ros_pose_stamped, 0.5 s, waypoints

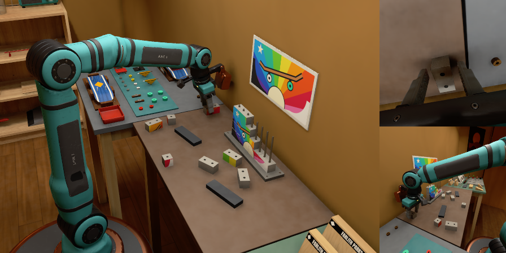R 647 85 31, 21 -3 -98, 16 99 0, 50. Camera -141 -1042 801, 45 72 -53, 85 -53 0
pose: {position: {x: 0.6468, y: 0.0850, z: 0.0312}, orientation: {x: 0.079, y: 0.991, z: -0.008, w: 0.105}}
gripper: {position: 0.0501}

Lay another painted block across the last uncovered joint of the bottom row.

pose: {position: {x: 0.6468, y: 0.0849, z: 0.0311}, orientation: {x: 0.084, y: 0.991, z: -0.011, w: 0.104}}
gripper: {position: 0.0000}
